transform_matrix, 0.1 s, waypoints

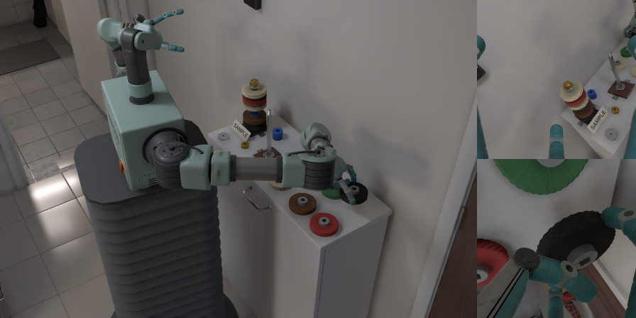R 595 -193 62, 39 -24 -89, 75 -47 46, 78, tips 0 27 98, 50 28 146, -50 27 146. L 239 381 421, 88 -47 -7, -47 -88 1, 142, tips 0 82 147, 71 -41 147, -71 -41 147. Base. Camera -183 -1300 1307, 27 72 -64, 93 -37 -2
right matrix: 0.532 0.754 0.387 0.595 0.847 -0.474 -0.240 -0.193 0.002 0.455 -0.890 0.062; gripper: 0.078; thumb: 0.000 0.027 0.098; index: 0.050 0.028 0.146; middle: -0.050 0.027 0.146
left matrix: 0.065 -0.467 0.882 0.239 -0.027 -0.884 -0.467 0.381 0.998 0.006 -0.070 0.421; gripper: 0.142; thumb: 0.000 0.082 0.147; index: 0.071 -0.041 0.147; middle: -0.071 -0.041 0.147
base: 0.000 0.000 0.000

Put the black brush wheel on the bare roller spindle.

right matrix: 0.287 0.853 0.436 0.574 0.958 -0.256 -0.130 -0.153 0.001 0.455 -0.890 0.132; gripper: 0.062; index: 0.027 0.026 0.144; middle: -0.028 0.026 0.144
left matrix: 0.065 -0.467 0.882 0.239 -0.028 -0.884 -0.466 0.381 0.998 0.006 -0.070 0.421
